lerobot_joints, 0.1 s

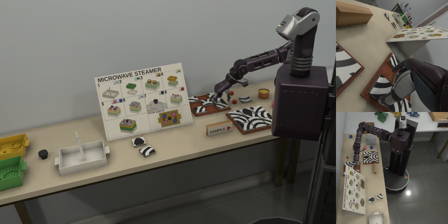R joints 107 99 -123 120 74 -39 -10, 389 -364 50, 10 -16 -98, 84 54 0, 47, tips 13 -2 104, 13 80 106, 5 36 63, -9 34 55, -18 33 49. Torso joints 621. Base. Camera 99 1070 853, 33 -80 -50, -94 -33 -8
{"j1.pos": 106.6, "j2.pos": 98.6, "j3.pos": -122.6, "j4.pos": 120.4, "j5.pos": 74.2, "j6.pos": -39.5, "j7.pos": -10.0, "grip.pos": 59, "thumb_x.pos": 13.0, "thumb_y.pos": -1.8, "thumb_z.pos": 104.4, "index_x.pos": 12.8, "index_y.pos": 80.3, "index_z.pos": 105.5, "middle_x.pos": 5.5, "middle_y.pos": 36.3, "middle_z.pos": 62.6, "ring_x.pos": -8.7, "ring_y.pos": 33.9, "ring_z.pos": 55.4, "little_x.pos": -17.9, "little_y.pos": 33.3, "little_z.pos": 49.4, "t1.pos": 620.7, "forward.pos": 0.0, "left.pos": 0.0, "turn_left.pos": 0.0}

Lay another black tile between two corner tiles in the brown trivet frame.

{"j1.pos": 107.1, "j2.pos": 93.5, "j3.pos": -120.5, "j4.pos": 124.9, "j5.pos": 69.3, "j6.pos": -45.1, "j7.pos": 6.6, "grip.pos": 59, "thumb_x.pos": 13.0, "thumb_y.pos": -2.3, "thumb_z.pos": 104.4, "index_x.pos": 12.9, "index_y.pos": 80.7, "index_z.pos": 105.5, "middle_x.pos": 5.5, "middle_y.pos": 36.3, "middle_z.pos": 62.7, "ring_x.pos": -8.7, "ring_y.pos": 33.8, "ring_z.pos": 55.3, "little_x.pos": -18.4, "little_y.pos": 33.3, "little_z.pos": 48.9, "t1.pos": 620.7, "forward.pos": 0.0, "left.pos": 0.0, "turn_left.pos": 0.0}
